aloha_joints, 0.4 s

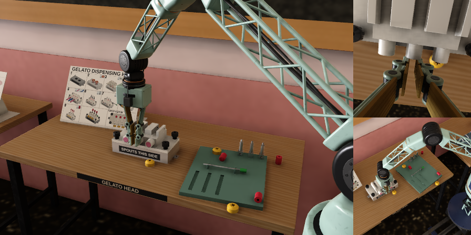R joints 29 54 84 1 43 61, 818 -428 102, 0 2 -100, -100 1 0, 12. Torso joints 229. Base. Camera 207 712 765, 32 -86 -40, -93 -36 2
[0.505, 0.936, 1.463, 0.026, 0.753, 1.059, 0.07, 0.229, 0.000, 0.000, 0.000]

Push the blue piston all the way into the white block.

[0.510, 0.926, 1.461, 0.006, 0.753, 1.070, 0.07, 0.229, 0.000, 0.000, -0.001]
